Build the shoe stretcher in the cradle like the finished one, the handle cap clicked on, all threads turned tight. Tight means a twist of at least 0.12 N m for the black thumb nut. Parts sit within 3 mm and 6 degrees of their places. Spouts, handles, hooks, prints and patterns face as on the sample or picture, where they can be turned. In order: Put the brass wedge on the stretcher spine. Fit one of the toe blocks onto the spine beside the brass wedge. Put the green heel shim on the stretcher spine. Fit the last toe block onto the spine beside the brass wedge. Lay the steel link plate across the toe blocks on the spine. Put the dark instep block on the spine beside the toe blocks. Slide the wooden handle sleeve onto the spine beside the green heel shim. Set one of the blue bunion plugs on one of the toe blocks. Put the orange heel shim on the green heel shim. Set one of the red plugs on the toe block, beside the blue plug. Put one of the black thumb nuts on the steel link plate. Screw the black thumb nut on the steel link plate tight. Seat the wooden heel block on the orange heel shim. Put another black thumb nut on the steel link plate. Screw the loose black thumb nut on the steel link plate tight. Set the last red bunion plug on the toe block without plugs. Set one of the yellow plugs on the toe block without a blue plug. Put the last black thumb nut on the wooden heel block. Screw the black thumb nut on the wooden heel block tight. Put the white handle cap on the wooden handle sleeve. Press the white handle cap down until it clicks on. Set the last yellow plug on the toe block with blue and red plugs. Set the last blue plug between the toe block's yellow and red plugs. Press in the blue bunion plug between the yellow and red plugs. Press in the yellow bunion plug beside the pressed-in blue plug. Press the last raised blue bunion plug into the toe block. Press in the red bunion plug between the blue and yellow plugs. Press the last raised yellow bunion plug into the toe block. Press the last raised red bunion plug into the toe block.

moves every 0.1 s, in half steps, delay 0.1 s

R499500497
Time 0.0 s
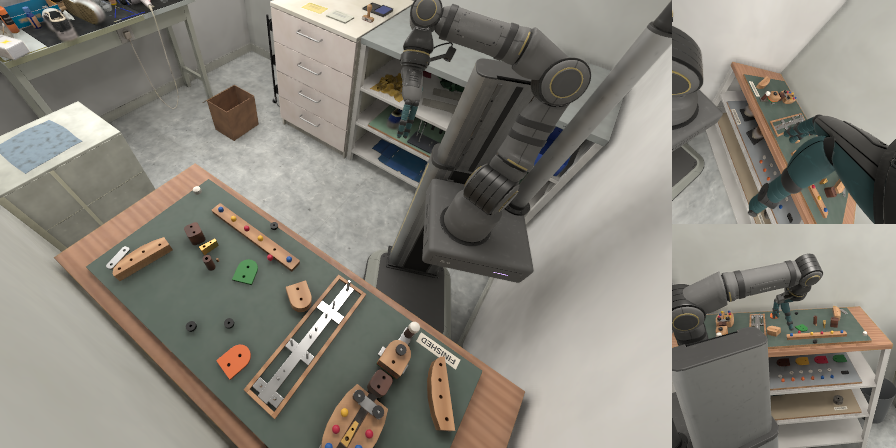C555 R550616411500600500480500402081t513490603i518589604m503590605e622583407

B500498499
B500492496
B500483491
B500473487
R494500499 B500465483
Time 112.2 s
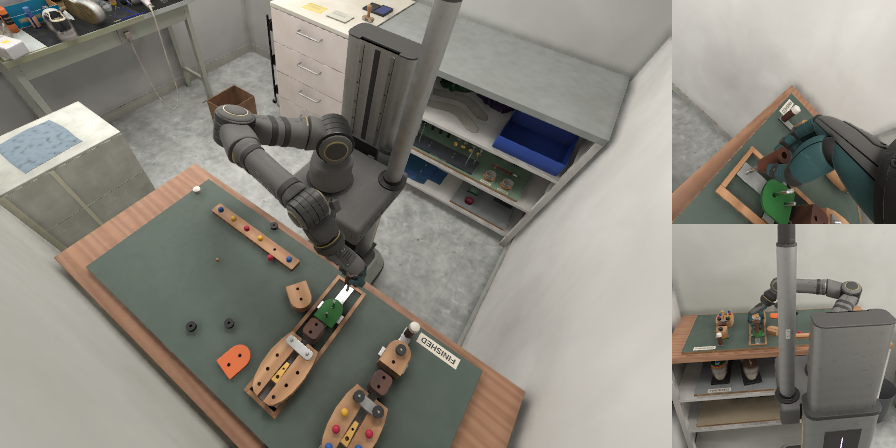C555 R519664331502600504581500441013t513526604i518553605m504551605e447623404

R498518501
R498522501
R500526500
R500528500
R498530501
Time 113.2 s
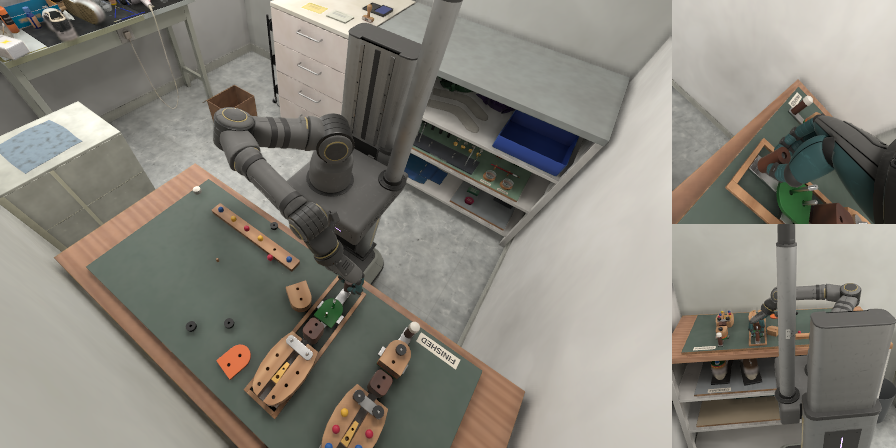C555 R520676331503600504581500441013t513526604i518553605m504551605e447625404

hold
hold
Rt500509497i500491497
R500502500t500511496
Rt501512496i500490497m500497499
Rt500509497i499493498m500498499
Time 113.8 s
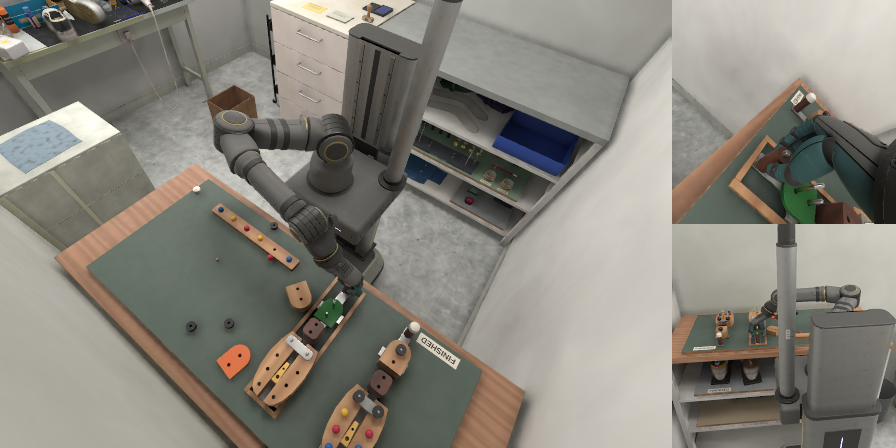C555 R520678331502600504581500441013t513526604i518553605m504551604e446627403

R498500501t500503500i499498500m500499500
Rt500499500i500501500m500501500
Rt500499500i500501500m500502500
Rt500498500i500502500m500502500
Rt500498500i500502500m500503500
Rt500494500i500506499m500507500
Rt500491500i500508499m500510500
Ri500507500m500509501
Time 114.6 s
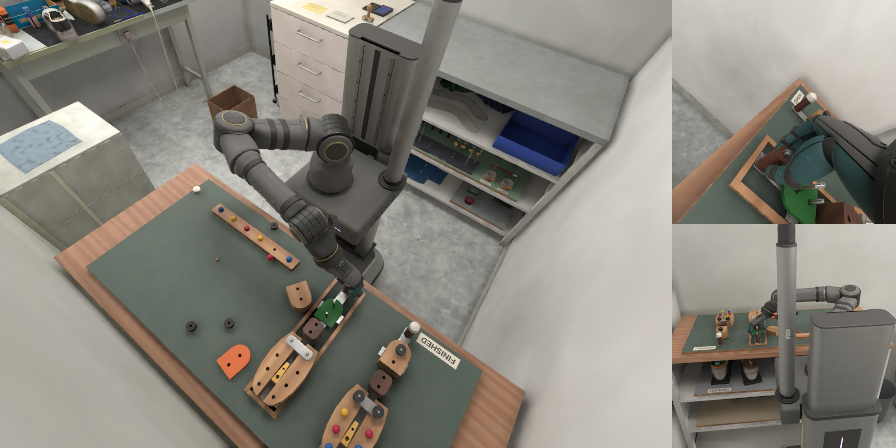C555 R519678331502600504581500441021t513523604i518557605m504555604e446627403

hold
hold
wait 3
R500498500
R500490500
R498480501
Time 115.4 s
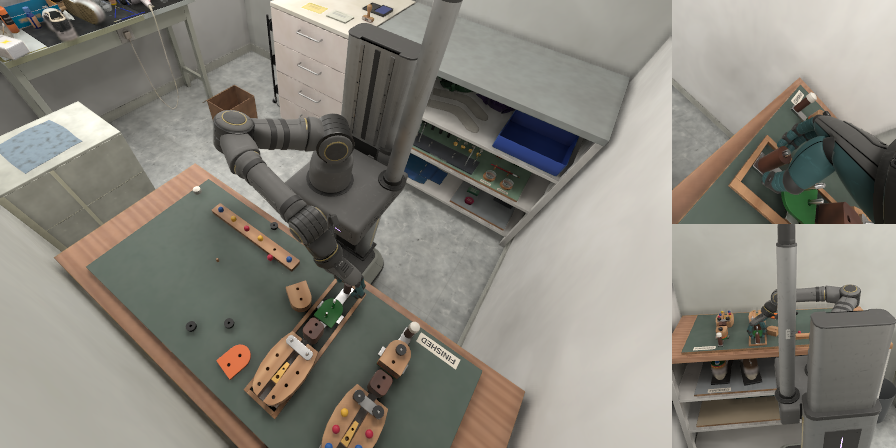C555 R520678331502600504581500441036t513515604i518564605m504564605e446627403

R496458501
R491442504
R473442513
R448458527
R419484543498500501500e476528580
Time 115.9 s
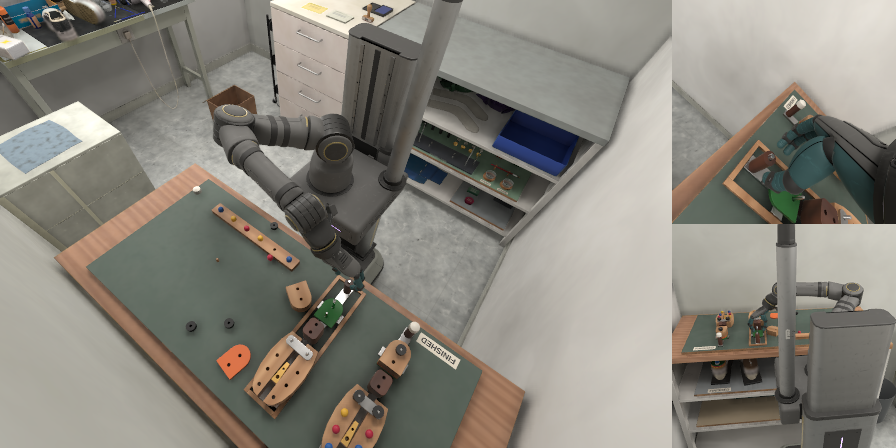C555 R517668332502600504581500441036t513515604i518564605m504564605e447624405

R395506554497500502500e476542602
R379526564497500502500e482556615
R375536565497500502500e493556617
R388540559e502550602
R409538547499500503500e508536578
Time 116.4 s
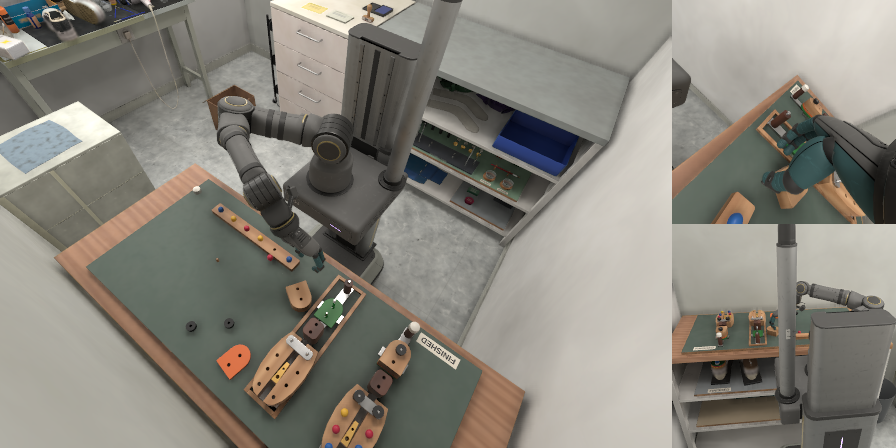C555 R492671345502600501581499441036t513515604i518564605m504564605e442634428

R440528532e508524545
R466518517499500503500
R485508507
hold
hold
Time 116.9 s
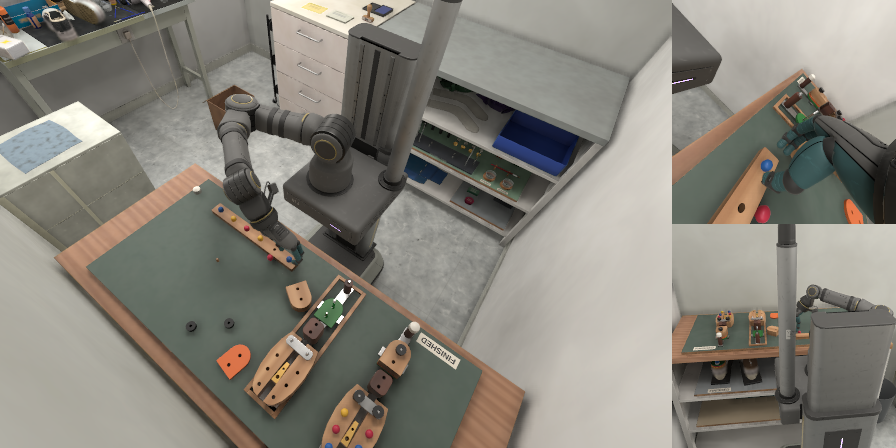C555 R482676350500600500581500441036t513515604i518564605m504564605e444640439

hold
R499510498t500505500i500495500m500495500
R499520498
R500524500i500495500m500495500
R500522500501498502500t500504500i500495500m500495500
R500518500t500504500i500495500m500495500
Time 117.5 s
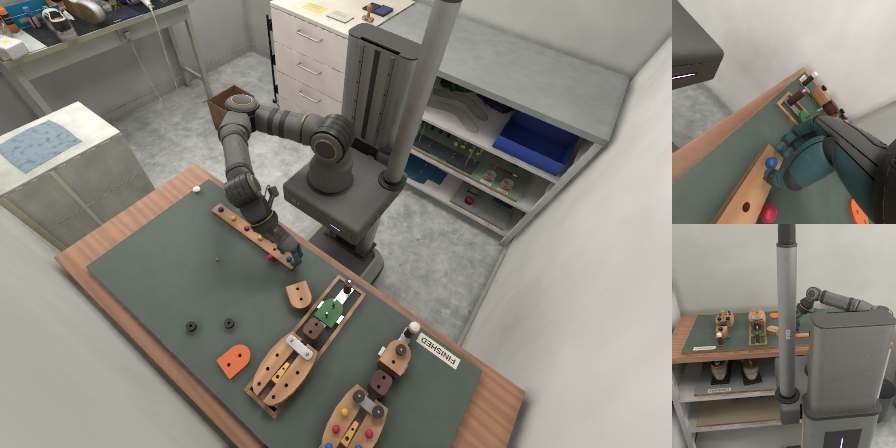C555 R482679350500600500581500441026t513520604i518559605m504558605e444640440

R501512497i500495500m500495500
Rt499504500i500494500m500495500
Rt499504500i500494500m500495500
Rt500504500i500494500m500495500
Rt500504500i500494500m500494500
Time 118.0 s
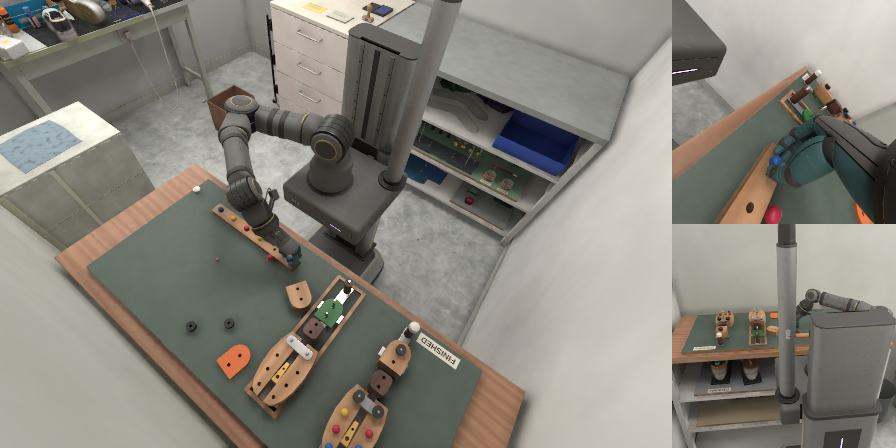C555 R482681350500600500581501442013t513525604i518551606m504551606e443641439

Rt500504500i500494500m500494500
Rt500499500i500499499m500496499
Rt500505499i499495498m500499499
Rt501510497i499493497m500498498
R498496501t501514496i499491497m500497498
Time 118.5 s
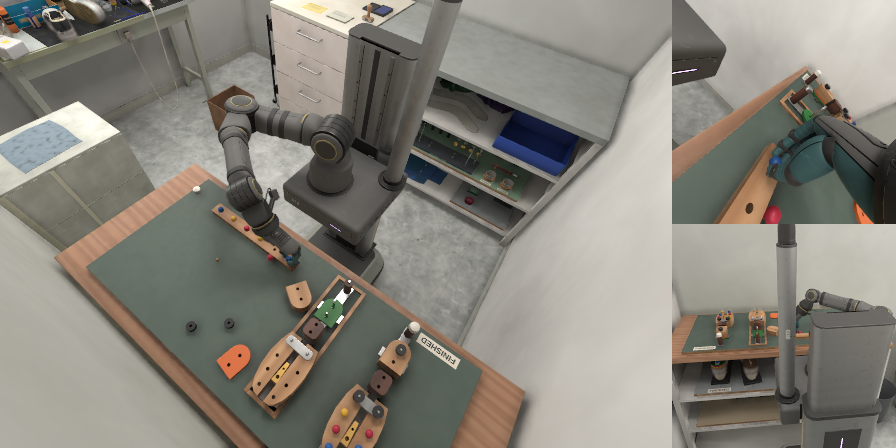C555 R482681350499600500581501442009t513526605i518548606m504547606e443641439

R498490501m500496498
R499474498t501508498i499494498m500497499
R497460492500502500500
R496448476500506500500
R495446456500510500500t501509497
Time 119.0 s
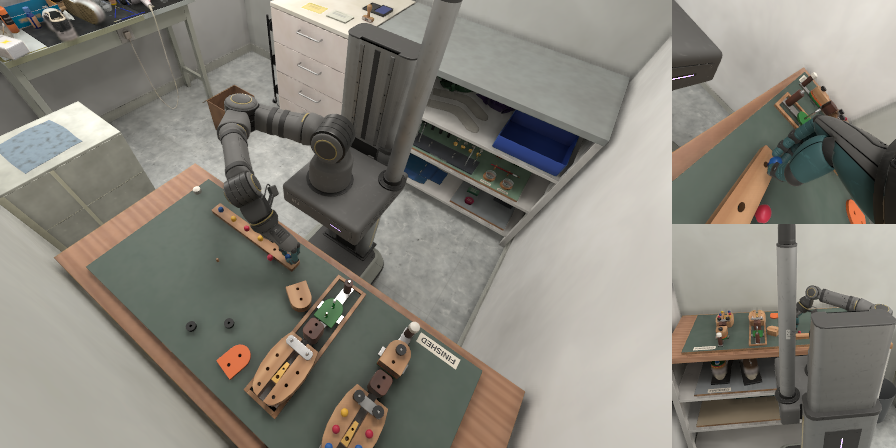C555 R482675349499600500581501441008t512527605i518548606m503547606e443638438

R493454423500514500500e491474432
R490468397500520500500
R489484376500524500500
R486494366500528500500t501511497i500492497m500497498
R486498361497528499500t501512497e516480389
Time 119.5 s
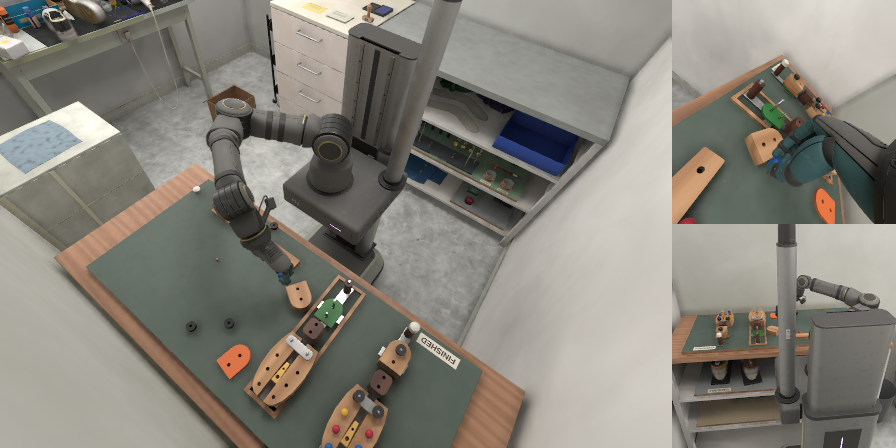C555 R480668329500600501572501431008t512527604i518548606m503547606e442632423

R485500359498530501500t501512496i499491497m501496498e525486388
R485502359498530501500i499492497e534492387
R485502359498530501500e544494388
R486504361498528501500m500496498e554502389
R486508368498526501500e563508392
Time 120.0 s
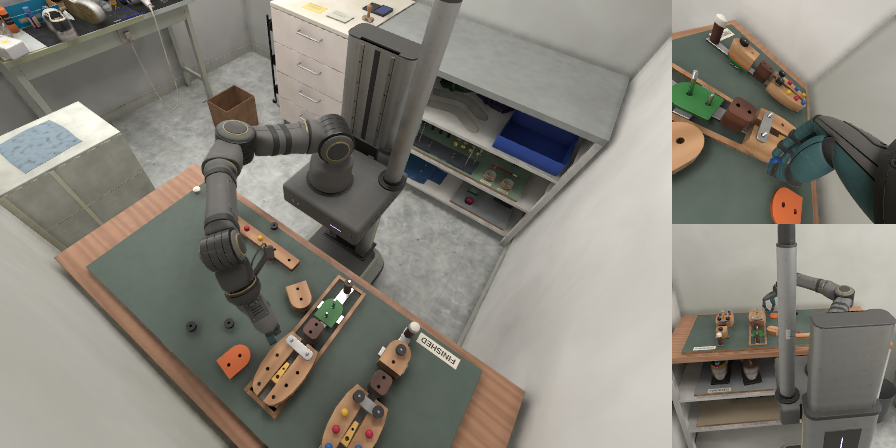C555 R476668294500600502553501415008t512527604i518547606m504547605e451629392

R488512386498524501500e565512405
R490512411498520501500e560514423
R492510443
R494506468498508501500
R496504486t502510497i499493497m500497499
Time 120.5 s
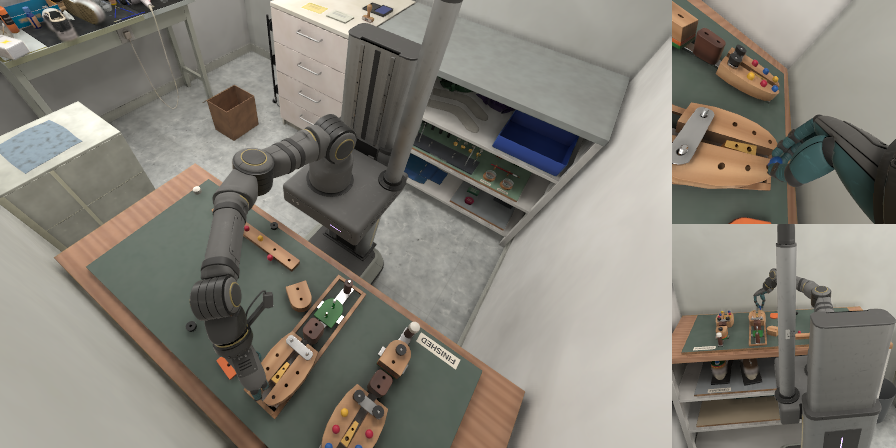C555 R475670276501600502542501409007t512527604i518547606m503547605e462631377

Rt501508498i499494498
hold
hold
Rm500498499
hold
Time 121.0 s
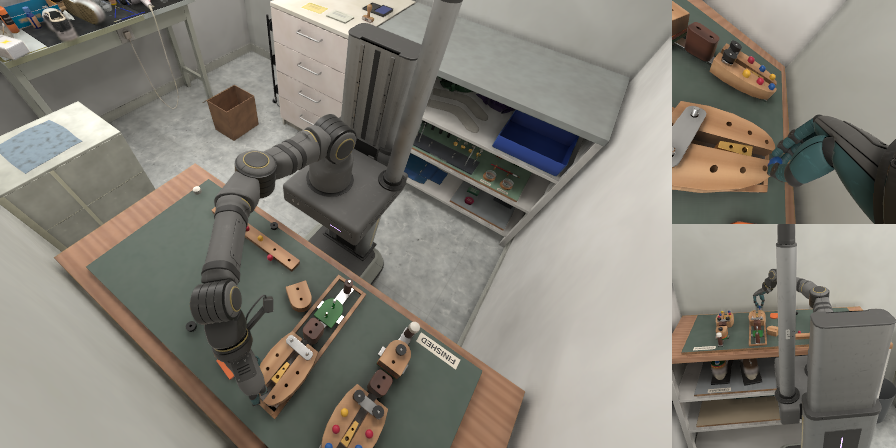C555 R474671275500600501541501409008t512527604i518547606m503547605e463632375

R497498502
hold
hold
R499498503
hold
hold
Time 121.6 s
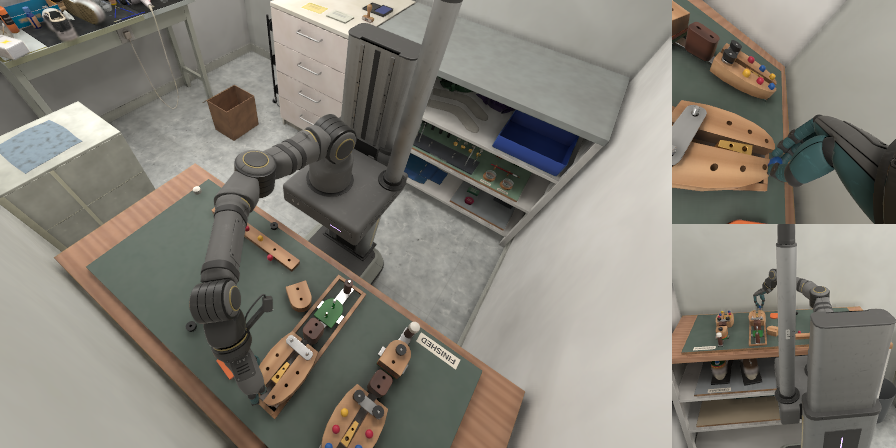C555 R474671275500600501541501409008t512527604i518547606m503547605e463631376

hold
R500502500503500501500
R500504500507500500500
R500508500510500501500
R500508500510500501500
R500508500
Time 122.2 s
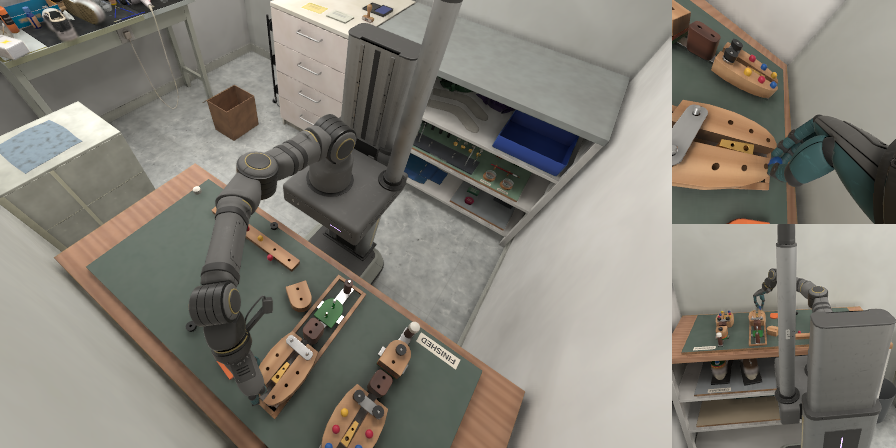C555 R474672275500600504541504409008t512527604i518547606m503547605e465632374

R500508500
R498508501
R498508501
R498508501
R498508501
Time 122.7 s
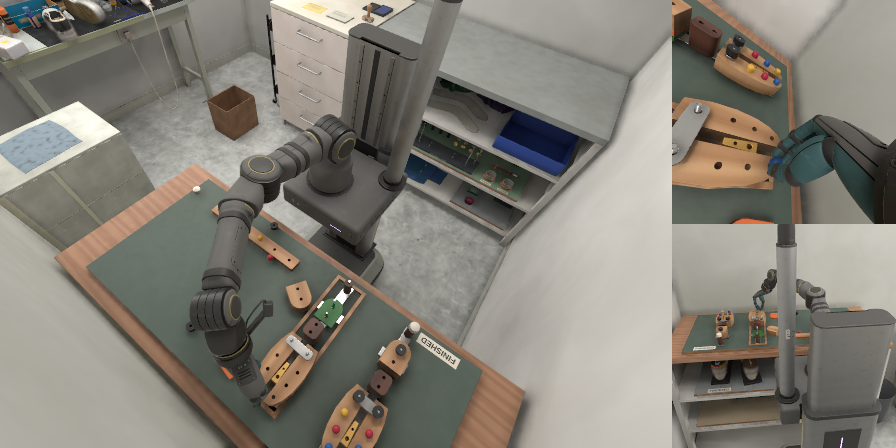C555 R474674275500600507541507409008t512527604i518547606m503547605e466632373

hold
hold
hold
Rt501507498i500495498
Rt500502500i500498500m500499500
Rt500499500i500501500m500501500
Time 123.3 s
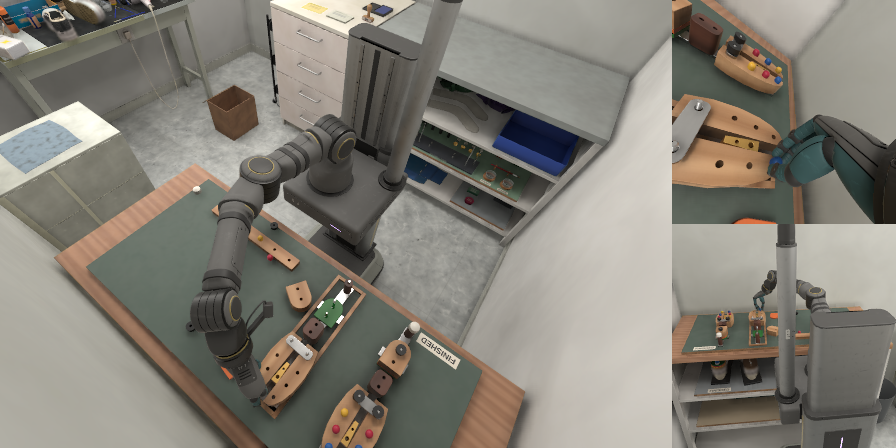C555 R474675275500600507541507409008t512526604i518547606m503547605e466633373

Rt500499500i500501500m500502500
Rt500498500i500502500m500502500
Rt500498500i500503500m500503500
Rt500495500i500507500m500507500
Rt501490500i500513499m500512500
Rt501486500i500516499m500516500
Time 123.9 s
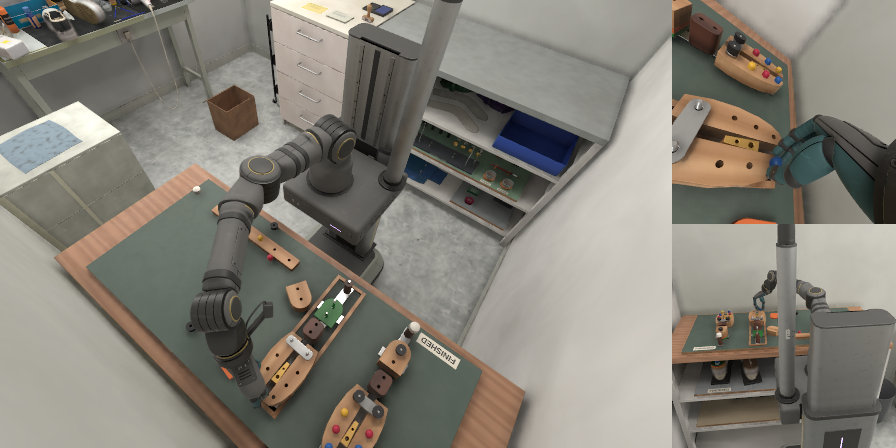C555 R474675275500600507541507409016t512523605i518551606m503551605e466633373

Rt501483500i500518500m500518500
Rt500484500i500516500m501517500
Rt500490500
Rt500496500
hold
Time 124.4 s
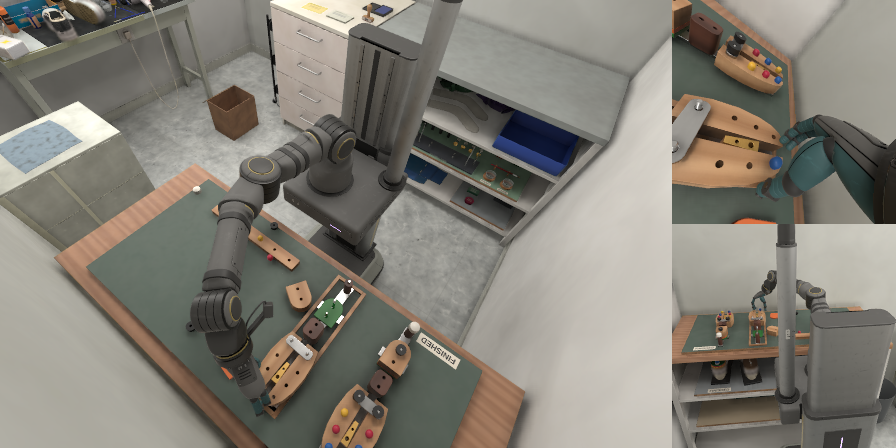C555 R474675275500600507541507409060t513502605i518575606m503575605e466633373

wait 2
R501496502
R499490503
R497480502500498500500
R488466510499494498500
R474458519496486498500
